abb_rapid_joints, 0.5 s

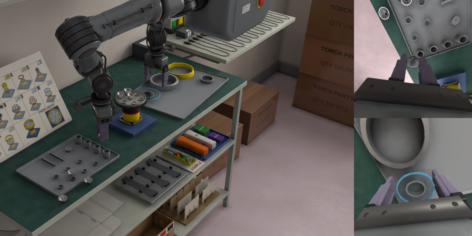R joints 76 26 -125 90 -49 -12 65, 410 -166 65, -1 0 -100, -100 2 1, 84. L joints 68 79 -117 124 -49 -29 3, 241 370 132, 1 1 -100, 84 -54 0, 30. Torso joints 591. Base. Camera -791 1467 1125, 47 -71 -53, -82 -57 4
T_ROB_R: MoveAbsJ [76.1,25.6,-125.3,90.2,-48.7,-12.2,65.3], vmax, fine, tool0;
T_ROB_R: g_MoveTo 83.7;
T_ROB_L: MoveAbsJ [68.2,78.9,-116.5,124.1,-49.2,-28.8,2.5], vmax, fine, tool0;
T_ROB_L: g_MoveTo 29.8;
Set_torso [590.9];
Set_base [0.0,0.0,0.0];

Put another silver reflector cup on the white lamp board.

T_ROB_R: MoveAbsJ [75.9,25.6,-125.4,89.9,-48.5,-12.2,65.1], vmax, fine, tool0;
T_ROB_L: MoveAbsJ [70.2,56.6,-111.7,128.4,-64.9,-32.0,33.8], vmax, fine, tool0;
T_ROB_L: g_MoveTo 27.0;
Set_torso [592.8];
